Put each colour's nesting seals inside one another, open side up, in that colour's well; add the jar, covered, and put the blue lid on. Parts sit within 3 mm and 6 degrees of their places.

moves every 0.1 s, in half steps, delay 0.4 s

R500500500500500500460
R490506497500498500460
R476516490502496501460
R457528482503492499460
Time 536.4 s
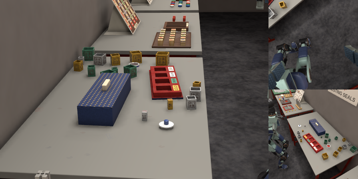C520 R623565645500600499547501588138e645469564

R441538474500488500460
R427548471500486500460
R420552466500486500460
R415554463502486501460
R415554463501484503470
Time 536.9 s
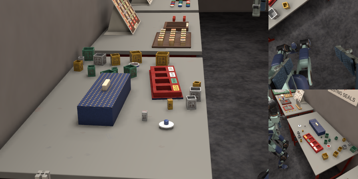C520 R614571641500600500542500591091e644469564

R415554463499484502500
R415554463499484502500
R416552464499484502500
R416554464499484502500
R415554463501486503500
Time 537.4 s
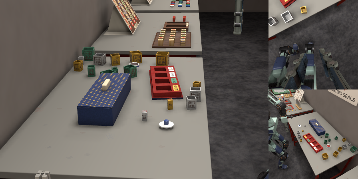C520 R595584633501600500530500595031e636468568

R414554465501486503500
R415552463499484502500
R415552466499484502500
R416554464501484503500
R416554464501484503500
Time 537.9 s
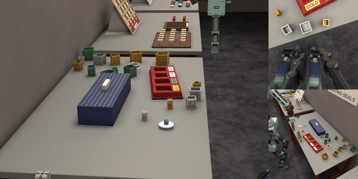C520 R570600622501600500515500599032e612471573

R414552465499484502500
R414552465499486502500
R422550468498486503500
R436546471501488503500
R453538481501492503500e455530494
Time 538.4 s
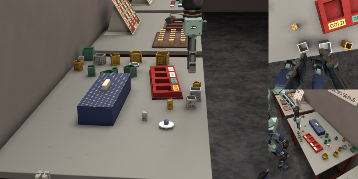C520 R547615612501600500500500600032e591478575

R469530489499494502500
R486520496
R496508500
hold
hold
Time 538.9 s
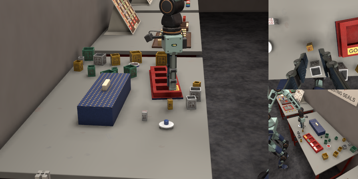C520 R532627606501600500491500600032e576488574

R500502500
R503512495502496501500
R503524490502494501500
R502538492
R501546498500498500500
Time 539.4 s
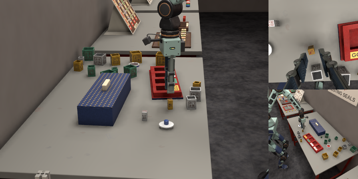C520 R531628606500600500491500600032e575488575

R500536500
R500516500
hold
R500500500
R500500500500500500468
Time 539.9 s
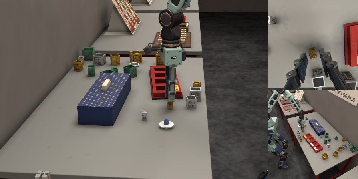C520 R532637604500600500487500599032e571493576

R500500500
hold
hold
hold
hold
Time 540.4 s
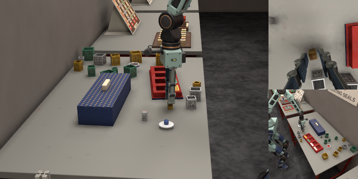C520 R532638604500600501487499599019e570493577

R500496500
R501482503
R505462508500502500500
R516446524500510500500
R529438541500518500500
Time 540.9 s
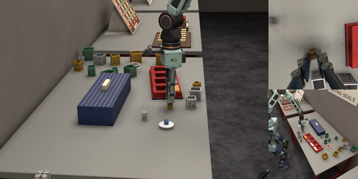C520 R532637604500600501487499599017e570493577

R543448560498524499500
R555466577498530499500
R558482586500534500500
R560490587500534500500
R560494587501534498500e508504530
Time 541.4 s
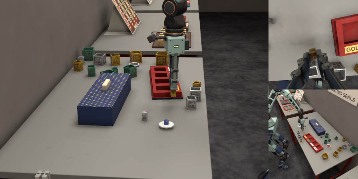C520 R537624613500600500499500600017e580485577

R560496587501534498500e505506531
R553498576500530500500e505506531
R546502564502526501500
R532508544503518499500
R519512527501510498500
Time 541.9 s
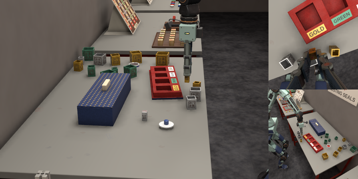C520 R552621633500600500527500596017e584484585

R507512511501504498500
R501506503
hold
hold
R501502498499502502500
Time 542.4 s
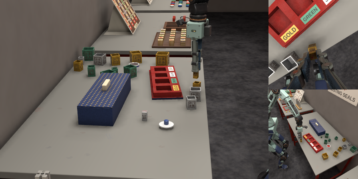C520 R561624647500600500544500590017e584487593

R503504495499504502500
R504506493500506500500
R504506493500506500500
R503508495
R502510497
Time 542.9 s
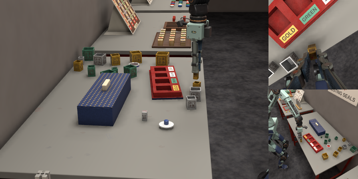C520 R562624646500600500545500589017e584487593

R501512498
R500512500
R500510500
R499510502
R500510500
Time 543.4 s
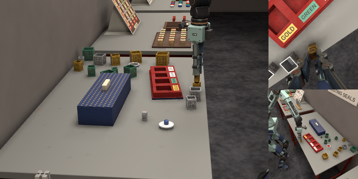C520 R562627645500600500548500588017e583488593

R500510500
R498510499
R498512499
R500512500
R502510501
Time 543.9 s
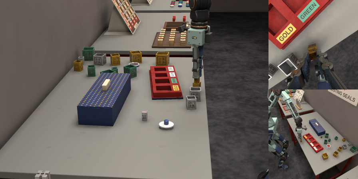C520 R562630645500600500548500588017e582489595

R500510500
R500510500
R500510500
R500510500
R500510500
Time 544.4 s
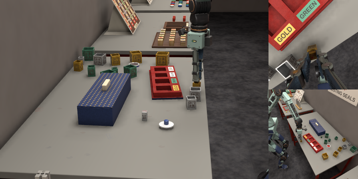C520 R562633645500600500548500588017e581491597

R500514500
R500500500
hold
hold
hold
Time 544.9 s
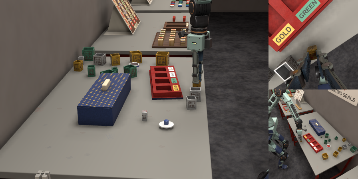C520 R562635645500600500548500588017e580492598

hold
hold
R500500500500500500520
hold
hold
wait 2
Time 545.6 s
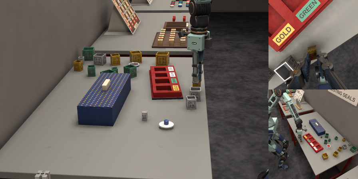C520 R562634645500600500548500588017e580492598

hold
R500502500501500503500
R500504500506500510500
R503506499510502518500
R504506498512500523500
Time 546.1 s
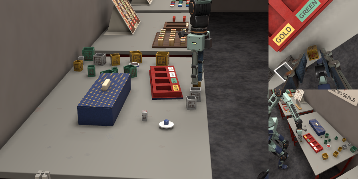C520 R562635645500600500548500588037e580492598

R505504499511500521500
R504502500507500511500
R500500500
R497500501499500502500
R500500500499500502463
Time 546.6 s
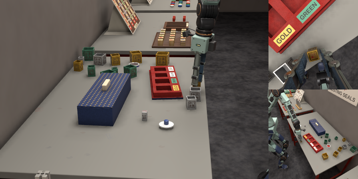C520 R563636644486599507548500588037e592488604

hold
hold
hold
hold
hold
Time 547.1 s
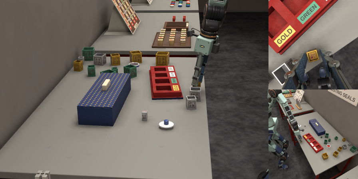C520 R563636644483598509548500588030e595487606

R500496500
R500478500
R500458500
R501440498
R501432498
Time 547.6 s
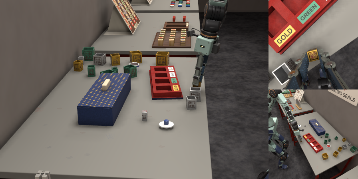C520 R563636644483598509548500588025e594487606

R502434501
R502448501
R500472500
hold
hold
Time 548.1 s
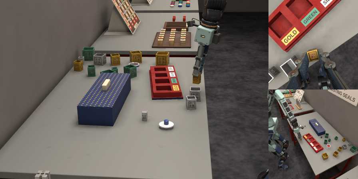C520 R563624644483598509548500588025e597481596

hold
hold
B501498501
B503495502
B506492504
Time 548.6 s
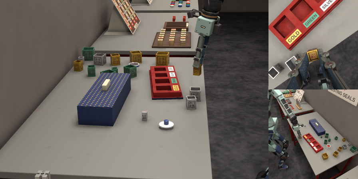C520 R563618644483598509548500588025e600478591

B508489506
B510486508
B511483509
B513480510
B515477512
B517475513
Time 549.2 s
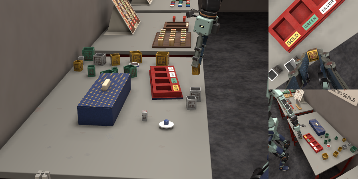C520 R561618648483598509547500588025e599478596

B519473514
B521471515
B522468517
B523466518
B524465518
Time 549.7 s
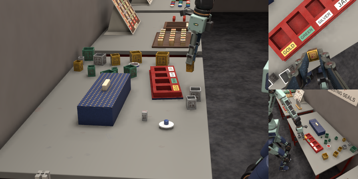C520 R556618659482598508543500590025e595478609

B525464519
B526462520
B527462520
B527461520
B527461520
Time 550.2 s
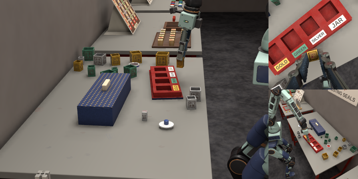C520 R547618675482598507537500593025e589478629

B527461520
B527461521
B527462521
B527462520
B525463519
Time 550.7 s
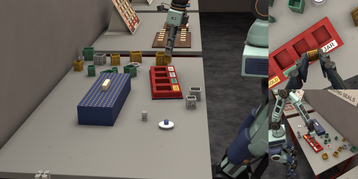C520 R535618693481598505530500595025e581478650

B525464519
B524466518
B522468517
B521470516
B520471515
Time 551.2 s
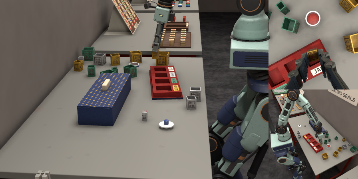C520 R522618710481598504522500597025e571478670

B518473513
B516476512
B514479511
B512482510
B511484508
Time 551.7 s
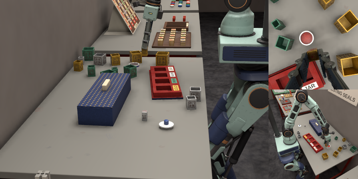C520 R510618722481598503516500599025e562478685

B509487507
B507490505
B504494503
hold
hold
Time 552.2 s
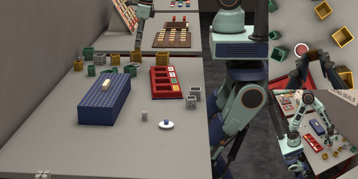C520 R504618729481598502513500599025e557478693

R498498499
R482498499500502500500
R463500496500504500500
R439500494500506500500
R420498494500506500500
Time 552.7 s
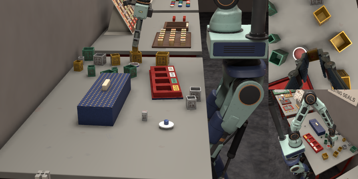C520 R502618731481598502512500599025e555478696

R408498494500508500500
R400500492501510503500
R398500491501510503500
R399498494501508503500
R397498493501508503500
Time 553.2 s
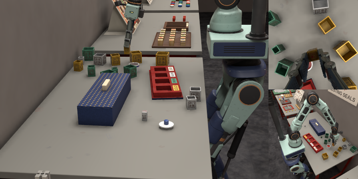C520 R487618730482598503516501599025e545484692

R399498494501510503500
R399498494499510502500
R399500494499510502500e445562486
R409502493501508503500
R423502492501506503500
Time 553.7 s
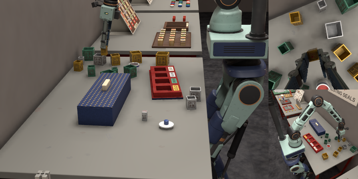C520 R462618729482598504524500597025e533493689

R450506498501504503500
R469512501
R486510501
hold
R502500501
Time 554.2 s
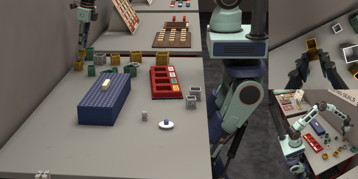C520 R435619727482598506532500595025e518511686

hold
hold
hold
R501500503500502500500
R500504504
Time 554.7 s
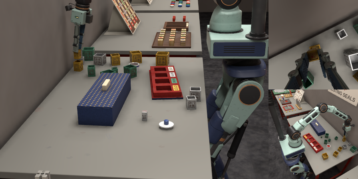C520 R433621727481598506532501595025e517513687

R501508505
R501508505
R501508503
R500508500
R500510500
R501510498
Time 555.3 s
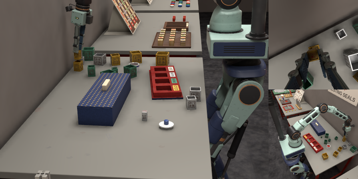C520 R433623728482598506533501594025e516514687

R501510498
R501510498
R500512500
R500510500
R500510500
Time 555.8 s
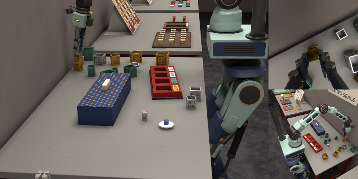C520 R433625728481598506533501594025e515515688

R500510500
R500510500
R500508500
R500508500
R500510500
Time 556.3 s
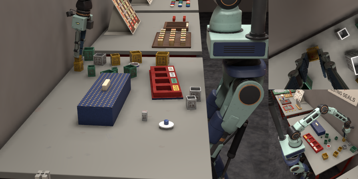C520 R433629728482598506533501594025e514517688

R500510500
R500510500500502500500
R500510500
R500508500
R500506500
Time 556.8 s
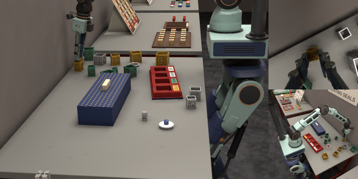C520 R433632728482598506533501594025e514519688

hold
hold
R500502500
R500500500500500500520
hold
hold
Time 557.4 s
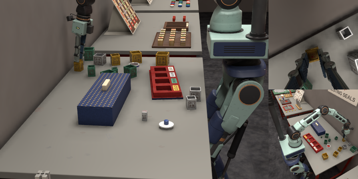C520 R433633728482598506534500594025e513520688

R500500500
R500500500
R500508500
R500514500500500500460
R500512500500500500460
R500504500500500500460
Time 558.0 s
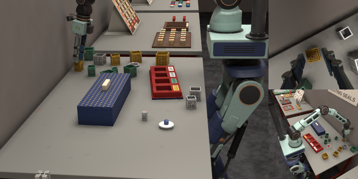C520 R433633728482598506534500594045e513520688

R502500501500500500460
hold
hold
R502498501
R502482501500498500500
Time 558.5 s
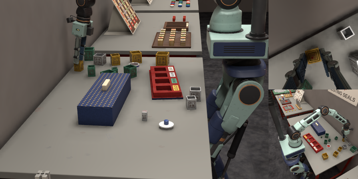C520 R433635728482598506534500594034e513521689

R508462502500496500500
R522440511500492500500
R540428519500486500500
R561436531500476500500
R578452537500470500500
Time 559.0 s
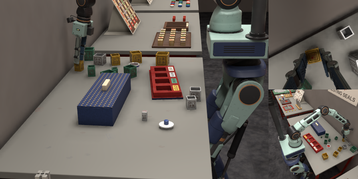C520 R433634728482598506533500594033e514518689

R589470541500468500500
R591478542501466498500e552448538
R592482545501464498500e549458538
R588486543501466498500
R582492539500470500500
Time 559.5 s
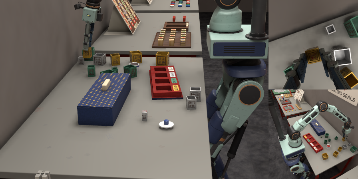C520 R448619735480598502514500599033e527500696

R568500531500474500500
R543512521501482498500
R523518512501490498500
R507512504
R503504499
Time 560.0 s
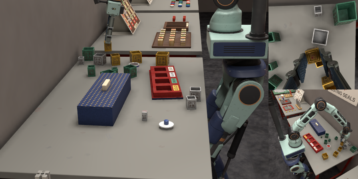C520 R470616745480598497486500599033e538492704

hold
hold
R500498500
hold
hold
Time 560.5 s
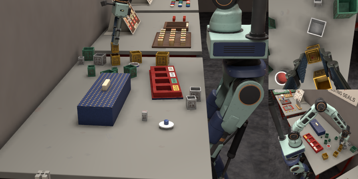C520 R476619748481598496477500597033e540492708

R500502500
R500506500500502500500
R502508501
R502508501
R500508500
R500508500
R500508500
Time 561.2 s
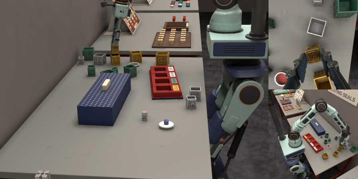C520 R476621748481598496478500598033e539492709

R500508500
hold
hold
hold
hold
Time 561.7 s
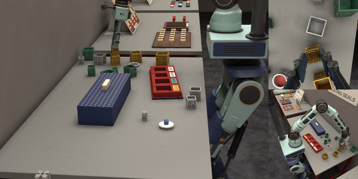C520 R476624748481598496478500598033e538494710

hold
R503504499
R503512499
R500518500
R500520500
R500522500
R500520500
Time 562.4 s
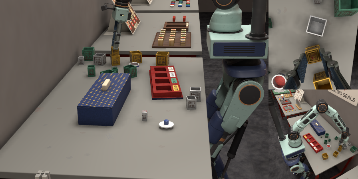C520 R476626748481598496478500598033e537495711

R500512500
R500508500500500500520
hold
hold
hold
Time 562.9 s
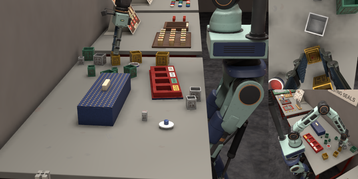C520 R476631748481598496478500598033e535498713

R501502498
R498506499502500489500
R497510498503500479500
R495512497505500475500
R497512498507500476500
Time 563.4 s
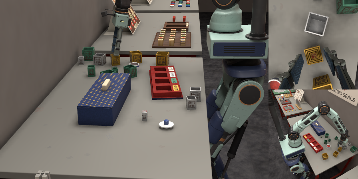C520 R476632748481598496478500598053e535498713

R497508501504500486500
hold
hold
R501498498500500500460
R501498498500500500460
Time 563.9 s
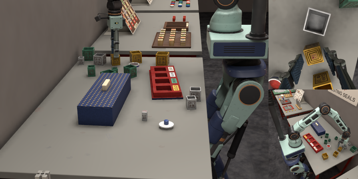C520 R475634748499600500478500598053e526504706

R500500500500500500460
R500500500500500500460
R500500500500500500490
R500500500500500500490
R500498500500500500490
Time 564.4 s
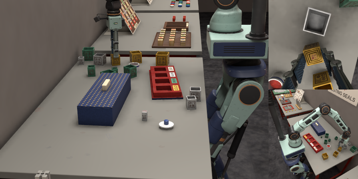C520 R475634748500600500478500598041e525505705

R502482501
R506460501
R518432506
R536418510500498500500
R563424516500496500500
